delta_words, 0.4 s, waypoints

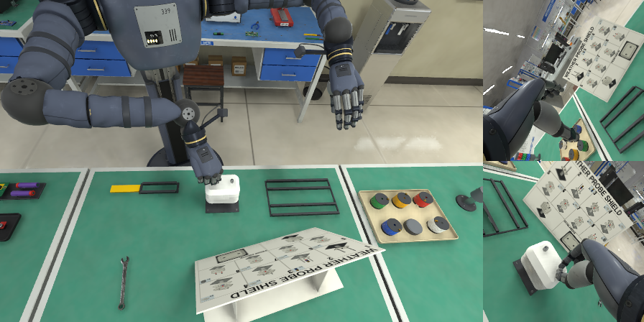R -42 607 371, 0 100 0, 56 0 -83, 0, tips 15 36 125, 16 56 126, 6 45 63, -10 43 56, -22 42 51. L 302 416 477, 27 90 -33, 15 30 94, 92, tips 15 6 124, 21 -101 125, 4 -100 126, -12 -101 122, -27 -97 106. Camera 763, 6 80 59, 100 -8 0

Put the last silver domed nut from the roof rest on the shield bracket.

R right 0 open 6t497496500i503504500m500500503r500499503l500499502 L right 0 close 1t500500500i500500500m500500500r500500500l499497499
